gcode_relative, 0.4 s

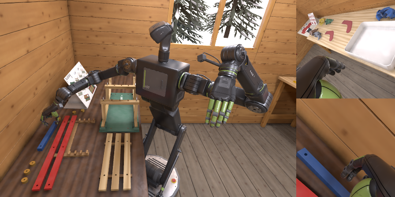R 498 -489 97, -1 1 -100, 78 -63 -1, 39, tips 15 20 125, 24 73 126, 6 74 125, -10 40 66, -21 39 60. L 361 399 488, 1 0 -100, -99 -17 -1, 96, tips 15 12 123, 21 -106 124, 4 -106 125, -13 -107 122, -28 -104 102. Base. Camera 947 493 831, -74 -46 -48, -56 82 7

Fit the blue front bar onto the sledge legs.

T1 G91 G1 X20.2 Y-12.9 Z-26.6 A0.1 B0.1 C-9.7 S38.6
T2 G91 G1 X-0.2 Y0.3 Z0.0
